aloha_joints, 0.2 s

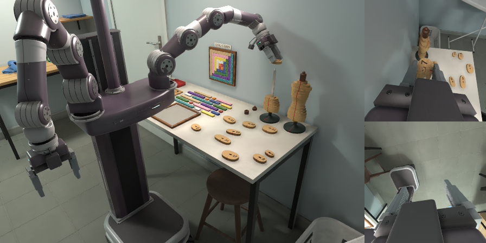R joints 41 16 14 118 0 32 -41, 307 -400 1006, 0 0 -100, 0 -100 0, 94. L joints 78 56 -2 53 -135 -73 82, 324 714 1106, 67 -6 -74, -10 -99 -1, 40. Torso joints 743. Base. Camera 1003 -499 1514, -67 56 -49, 67 74 -6
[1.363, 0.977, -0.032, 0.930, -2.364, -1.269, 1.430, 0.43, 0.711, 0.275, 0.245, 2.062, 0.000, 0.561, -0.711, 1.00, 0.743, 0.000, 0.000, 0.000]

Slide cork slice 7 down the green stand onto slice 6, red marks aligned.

[1.364, 0.983, -0.025, 0.933, -2.361, -1.261, 1.415, 0.32, 0.711, 0.275, 0.245, 2.062, 0.000, 0.562, -0.711, 1.00, 0.743, 0.000, 0.000, 0.000]
